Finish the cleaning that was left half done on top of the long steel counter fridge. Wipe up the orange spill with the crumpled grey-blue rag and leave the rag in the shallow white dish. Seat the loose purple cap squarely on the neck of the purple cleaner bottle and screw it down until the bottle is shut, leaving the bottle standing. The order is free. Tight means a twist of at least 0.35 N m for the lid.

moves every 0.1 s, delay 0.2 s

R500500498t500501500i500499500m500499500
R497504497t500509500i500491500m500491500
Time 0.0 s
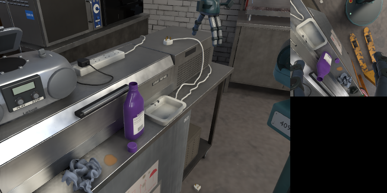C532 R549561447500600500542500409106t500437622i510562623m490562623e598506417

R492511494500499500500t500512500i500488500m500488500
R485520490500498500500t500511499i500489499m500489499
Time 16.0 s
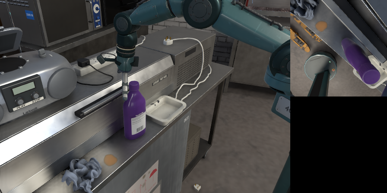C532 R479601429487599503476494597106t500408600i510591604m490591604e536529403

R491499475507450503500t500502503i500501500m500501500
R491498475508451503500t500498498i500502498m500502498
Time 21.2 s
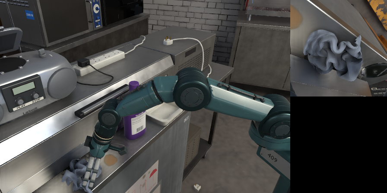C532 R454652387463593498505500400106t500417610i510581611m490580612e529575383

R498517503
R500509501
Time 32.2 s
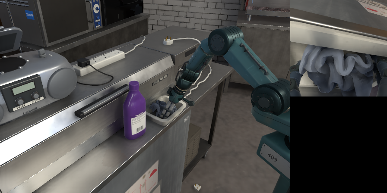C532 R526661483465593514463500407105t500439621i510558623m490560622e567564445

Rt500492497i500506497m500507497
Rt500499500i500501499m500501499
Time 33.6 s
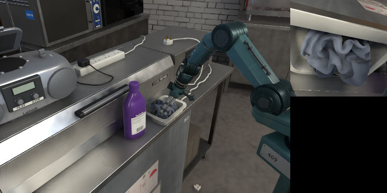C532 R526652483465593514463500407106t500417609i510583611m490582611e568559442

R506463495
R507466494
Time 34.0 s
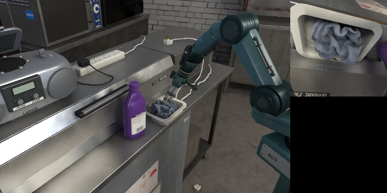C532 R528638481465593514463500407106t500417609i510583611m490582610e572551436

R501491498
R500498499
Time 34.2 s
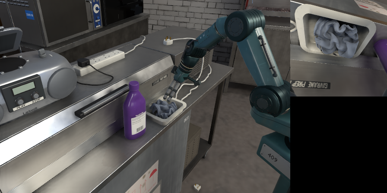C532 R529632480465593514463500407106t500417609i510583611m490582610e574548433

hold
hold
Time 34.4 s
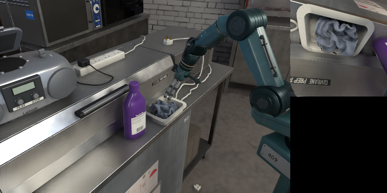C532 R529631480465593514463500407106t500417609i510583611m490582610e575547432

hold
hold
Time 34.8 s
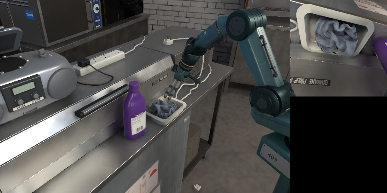C532 R529631480465593514463500407106t500417609i510583611m490582610e575547432

hold
hold
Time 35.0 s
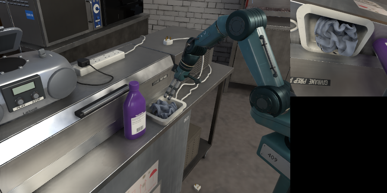C532 R529631480465593514463500407106t500417609i510583611m490582610e575547432

hold
hold
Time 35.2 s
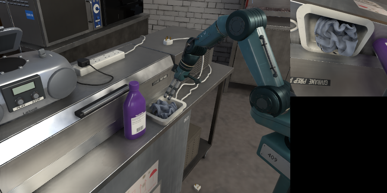C532 R529631480465593514463500407106t500417609i510583611m490582610e575547432

hold
hold
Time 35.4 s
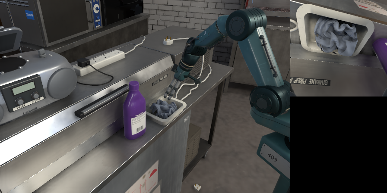C532 R529631480465593514463500407106t500417609i510583611m490582610e575547432

hold
hold
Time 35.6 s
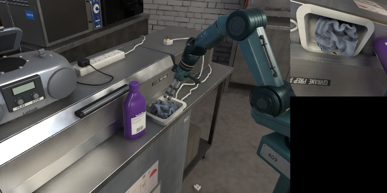C532 R529631480465593514463500407106t500417609i510583611m490582610e575547432

hold
hold
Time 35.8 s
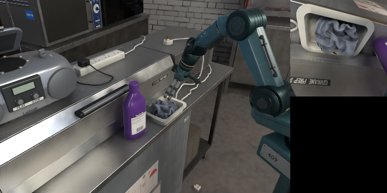C532 R529631480465593514463500407106t500417609i510583611m490582610e575547432

done
